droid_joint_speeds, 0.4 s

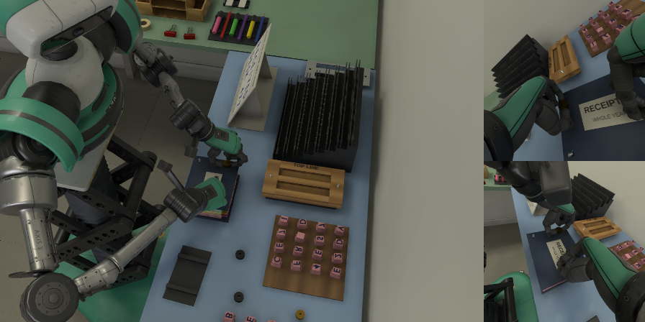R joints 47 62 -69 126 -108 42 -162, 333 -48 78, -30 30 -91, 70 71 1, 0, tips 16 41 124, 23 50 125, 6 46 122, -10 41 61, -22 40 55. L joints 17 27 -49 129 -6 -98 62, 377 70 63, 1 0 -100, -98 -18 0, 10, tips 17 -28 106, 18 -62 107, 6 -43 73, -10 -40 65, -22 -39 59. Torso joints 272. Base. Camera 562 -761 1184, -11 60 -79, 98 18 0

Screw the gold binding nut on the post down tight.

[0.00, 0.00, 0.00, -0.01, 0.02, -0.01, -0.02, 0.99, -0.002, 0.022, -0.011, -0.002, -0.010, -0.005, -0.003, -0.010, -0.008, 0.000, 0.003, -0.012, 0.000, 0.004, -0.007, 0.34, 0.77, 0.08, -0.08, 1.74, 1.31, -1.85, 1.00, 0.002, -0.016, -0.005, 0.004, 0.012, -0.004, 0.000, 0.000, -0.007, 0.000, 0.000, -0.007, 0.002, 0.000, -0.006, 0.001, 0.000, 0.000, 0.000]
